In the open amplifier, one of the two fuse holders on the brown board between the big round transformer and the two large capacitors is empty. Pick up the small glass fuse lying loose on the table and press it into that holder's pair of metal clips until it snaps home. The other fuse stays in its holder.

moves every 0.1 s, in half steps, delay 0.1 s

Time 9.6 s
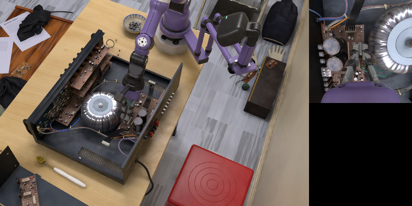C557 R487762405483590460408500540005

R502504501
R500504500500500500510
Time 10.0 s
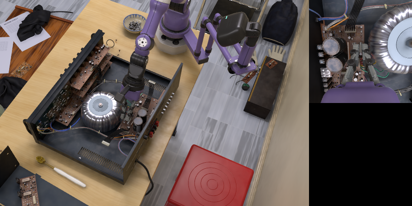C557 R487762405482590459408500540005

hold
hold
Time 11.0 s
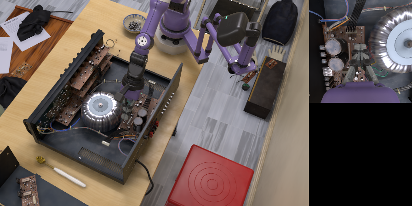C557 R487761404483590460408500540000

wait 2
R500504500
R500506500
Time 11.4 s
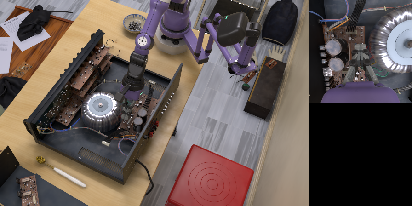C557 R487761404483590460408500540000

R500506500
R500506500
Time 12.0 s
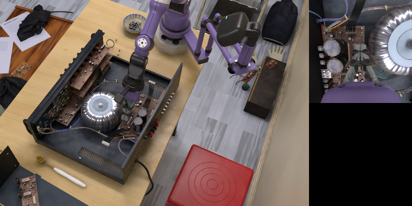C557 R487762404483590459408500540000

R500512500
hold
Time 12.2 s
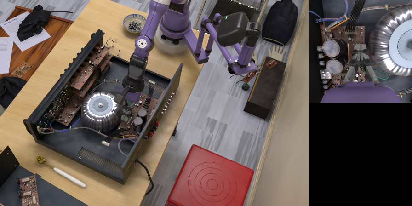C557 R486763404482590459408500540000

hold
R501500503
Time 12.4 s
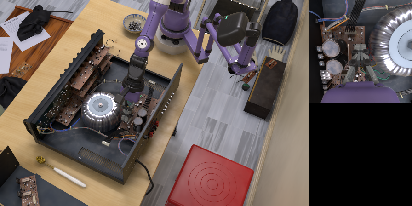C557 R486763404482590459408500540000

R501486503
R500460500
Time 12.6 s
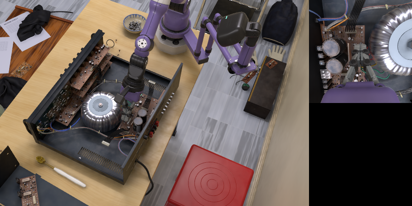C557 R487762404483590460408500540000

R500440500500500500521
R501434503
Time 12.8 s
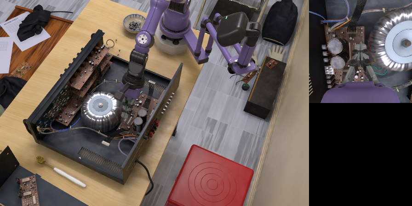C557 R487757404483590460408500540000

R503434507500500500540
R504432509
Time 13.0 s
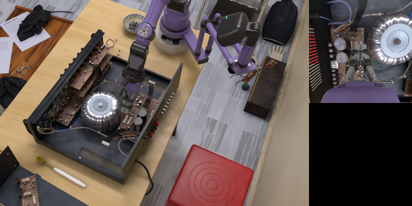C557 R487749405483590460408500540005

R504436509
R504454509
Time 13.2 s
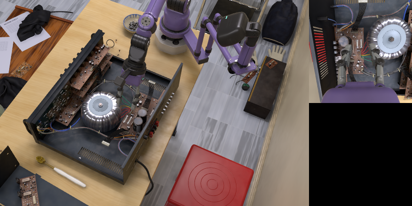C557 R487742406483590459408500540040

R503474507
R501488503
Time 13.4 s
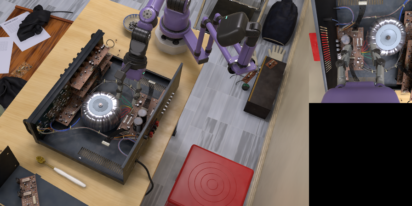C557 R488737407483590459408500540040

hold
hold
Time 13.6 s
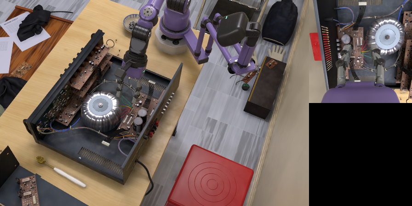C557 R488736407483590460408500540040

hold
hold
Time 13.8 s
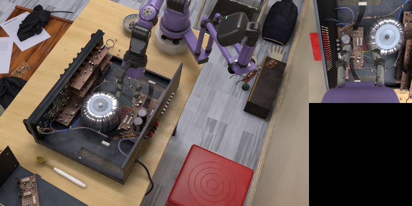C557 R488736407483590460408500540040

hold
hold
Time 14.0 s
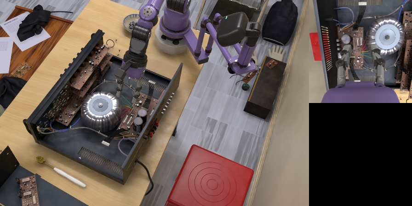C557 R488736407483590460408500540040

hold
hold
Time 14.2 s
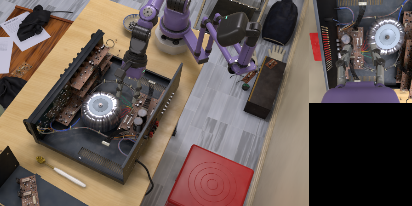C557 R488737407483590460408500540040

hold
hold
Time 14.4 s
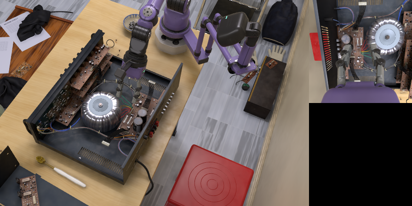C557 R488737407483590460408500540040

done
